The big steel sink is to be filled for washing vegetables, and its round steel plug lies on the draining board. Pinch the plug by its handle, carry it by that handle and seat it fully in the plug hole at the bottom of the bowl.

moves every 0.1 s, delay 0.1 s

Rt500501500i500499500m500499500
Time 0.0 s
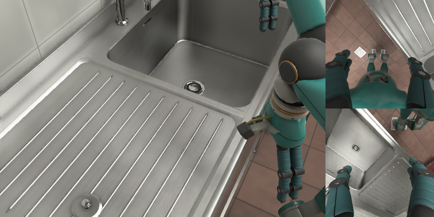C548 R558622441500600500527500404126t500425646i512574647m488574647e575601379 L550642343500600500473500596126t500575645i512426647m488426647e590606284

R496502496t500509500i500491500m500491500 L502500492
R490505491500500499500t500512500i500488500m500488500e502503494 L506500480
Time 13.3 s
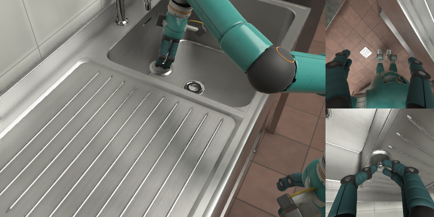C548 R504661443472595489501489401011t500486644i512515646m488514646e554619384 L559642311500600500473500596126t500575645i512426647m488426647e604611258

R522507547
R521512546t500509496i500492497m500493498
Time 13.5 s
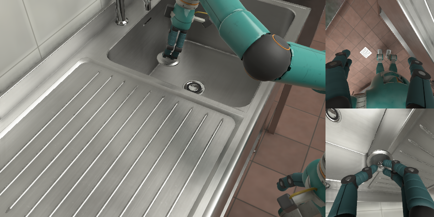C548 R509662453472595489502489401011t500486645i512515646m488514646e552617391 L559642311500600500473500596126t500575645i512426647m488426647e604611258

R521518545
R520524542
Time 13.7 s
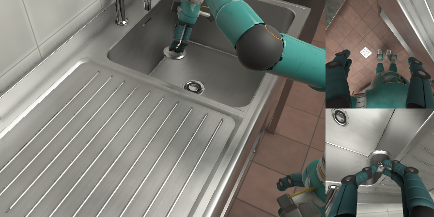C548 R514666463472595489502489401011t500486644i512515646m488514646e549616398 L559642311500600500473500596126t500575645i512426647m488426647e604611258

R518530539
R516535535
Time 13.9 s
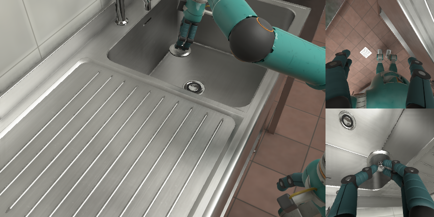C548 R518673472472595488502488401011t500486644i512515646m488514646e547618405 L559642311500600500473500596126t500575645i512426647m488426647e604611258

R515539531e489512526
R513542526e490513525
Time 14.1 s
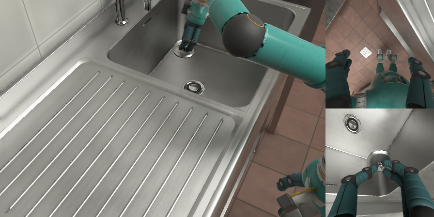C548 R521681479472595488502488401011t500486644i512515646m488514646e544621412 L559642311500600500473500596126t500575645i512426647m488426647e604611258

R511545524501501499500e490517524
R510547521
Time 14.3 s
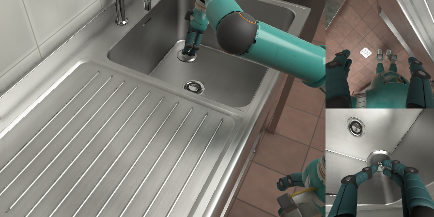C548 R524691484473595489501489401011t500486644i512515646m488514646e542624417 L559642311500600500473500596126t500575645i512426647m488426647e604611258

R510547519
R509544518
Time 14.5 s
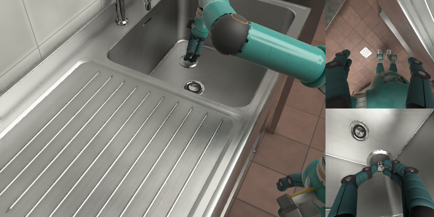C548 R526702488473596489501489401011t500486644i512515646m488514646e540629423 L559642311500600500473500596126t500575645i512426647m488426647e604611258

R508542517
R507537514
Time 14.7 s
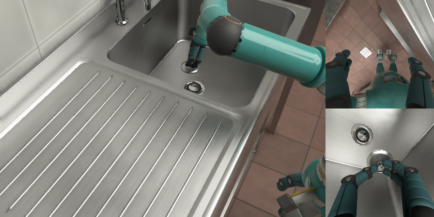C548 R528712492473596489501489401011t500486644i512515646m488514646e539634428 L559642311500600500473500596126t500575645i512426647m488426647e604611258

R506531512
R505525510
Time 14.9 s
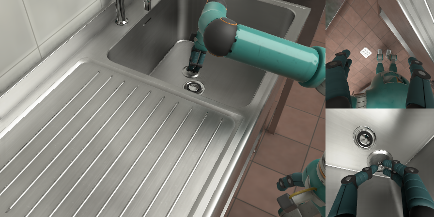C548 R529719495473596489501489401011t500486644i512515646m488514646e538638432 L559642311500600500473500596126t500575645i512426647m488426647e604611258

R504521508
R503515506
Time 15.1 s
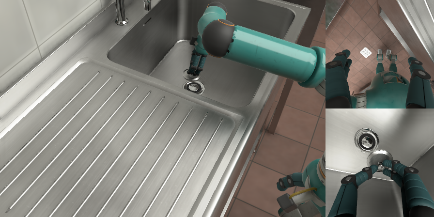C548 R530724496473596489501489401011t500486644i512515646m488514646e538641435 L559642311500600500473500596126t500575645i512426647m488426647e604611258

R502509504
R501504502
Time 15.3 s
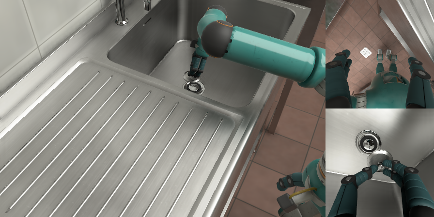C548 R530726497473596489501489401011t500486644i512515646m488514646e538642436 L559642311500600500473501596126t500575645i512426647m488426647e604611258

hold
hold
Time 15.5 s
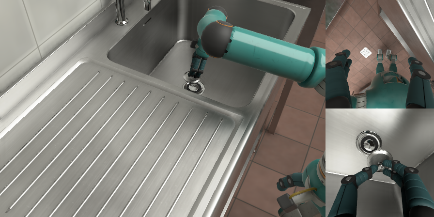C548 R530726498473596489501489401011t500486644i512515646m488514646e538642436 L559642311500600500473501596126t500575645i512426647m488426647e604611258

R502507503
R504514507
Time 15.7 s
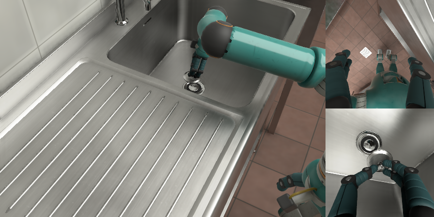C548 R531728498473596489501489401011t500486644i512515646m488514646e538643437 L559642311500600500473500596126t500575645i512426647m488426647e604611259

R506519511
R506522512
